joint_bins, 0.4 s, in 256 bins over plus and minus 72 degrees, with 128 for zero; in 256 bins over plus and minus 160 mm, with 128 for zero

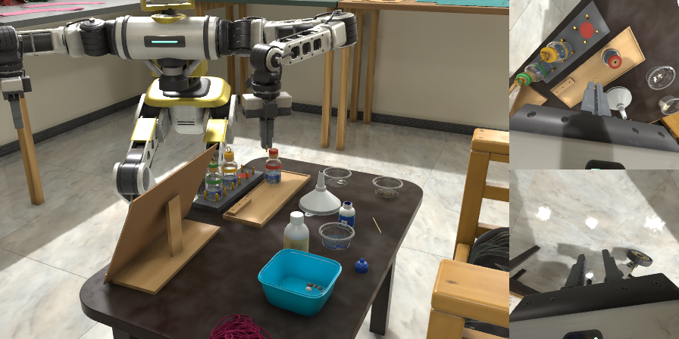R joints 75 77 -65 118 -88 101 -79, 361 -339 172, 0 -1 -100, -86 -51 0, 30. L joints 111 67 -113 113 96 -83 60, 398 304 138, 0 0 -100, -28 96 0, 2. Torso joints 32. Base. Camera 1608 360 586, -92 -7 -39, -7 100 -1

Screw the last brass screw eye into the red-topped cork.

128 128 128 128 128 128 128 70 129 138 130 138 126 123 212 0 128 128 128 128
